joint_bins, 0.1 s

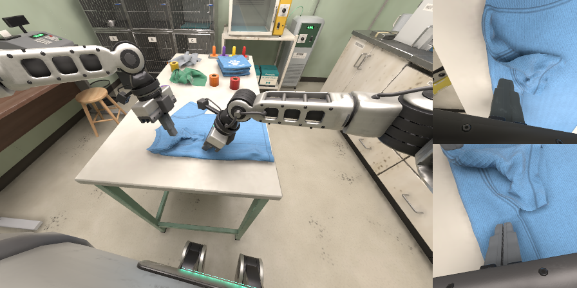R joints 86 11 -99 90 -91 51 -6, 424 114 859, 5 48 -88, 100 -9 0, 0. L joints 99 60 -101 108 108 -76 -54, 410 215 922, -6 -28 -96, 99 -15 -2, 0. Torso joints 365. Base. Head 11 49. Camera 116 15 1236, 65 13 -75, 20 -98 0

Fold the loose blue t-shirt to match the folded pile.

128 128 128 128 128 128 128 12 123 130 127 130 126 134 123 0 128 128 128 128 128 128
